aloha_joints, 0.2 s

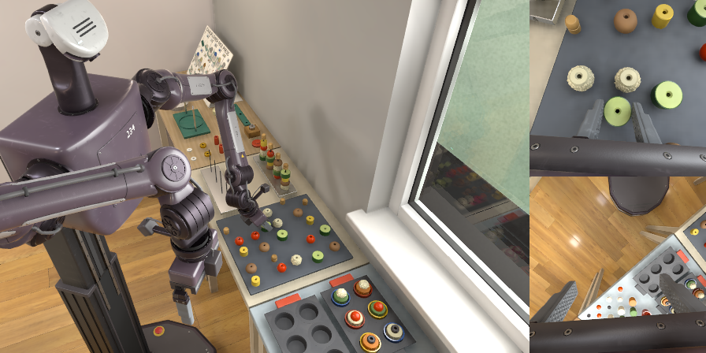R joints -25 136 44 125 -70 38 160, 389 -213 478, 0 0 -100, 0 100 0, 110. L joints 45 65 -108 100 -16 -53 -30, 350 389 34, 34 36 -87, 74 -68 0, 37. Torso joints 933. Base. Camera 636 -639 1166, -21 73 -65, 96 27 0
[0.788, 1.139, -1.887, 1.743, -0.272, -0.924, -0.518, 0.34, -0.432, 2.380, 0.760, 2.188, -1.214, 0.655, 2.789, 1.00, 0.933, 0.000, 0.000, 0.000]

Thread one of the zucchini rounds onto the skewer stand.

[0.791, 1.149, -1.885, 1.752, -0.277, -0.923, -0.519, 0.28, -0.432, 2.381, 0.760, 2.188, -1.214, 0.655, 2.790, 1.00, 0.933, 0.000, 0.000, 0.000]
